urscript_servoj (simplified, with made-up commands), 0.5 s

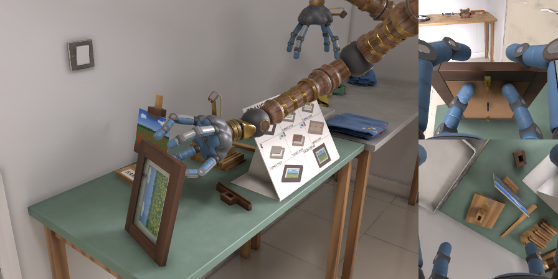R joints 37 64 -65 97 65 -115 -41, 717 -196 1131, 0 0 -100, 0 100 0, 195, tips 0 -110 179, 109 0 179, 0 109 179, -109 0 179. L joints -37 58 119 104 -53 13 138, 534 708 1022, 15 99 -6, 71 -7 71, 71, tips 0 46 179, 45 0 179, 0 -45 178, -45 0 178. Torso joints 456. Base. Camera -210 1306 1433, 66 -65 -37, -70 -71 0
right: servoj([0.6406, 1.1209, -1.1329, 1.6928, 1.1279, -2.0153, -0.7220])
right: rq_move(0)
right: set_thumb([0.000, -0.110, 0.179])
right: set_index([0.109, 0.000, 0.179])
right: set_middle([0.000, 0.109, 0.179])
right: set_ring([-0.109, 0.000, 0.179])
left: servoj([-0.6380, 1.0160, 2.0807, 1.8155, -0.9279, 0.2189, 2.4056])
left: rq_move(162)
left: set_thumb([0.000, 0.046, 0.179])
left: set_index([0.045, 0.000, 0.179])
left: set_middle([0.000, -0.045, 0.178])
left: set_ring([-0.045, 0.000, 0.178])
set_torso([0.456])
set_base([0.000, 0.000, 0.0000])

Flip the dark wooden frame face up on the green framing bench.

right: servoj([0.6398, 1.1216, -1.1325, 1.6916, 1.1280, -2.0151, -0.7223])
left: servoj([-0.5526, 1.0703, 1.8509, 1.9672, -0.8808, -0.5270, 2.2085])
left: rq_move(208)
left: set_thumb([0.000, 0.027, 0.179])
left: set_index([0.024, 0.000, 0.179])
left: set_middle([0.000, -0.025, 0.179])
left: set_ring([-0.025, 0.000, 0.179])
set_base([0.000, 0.000, -0.0002])
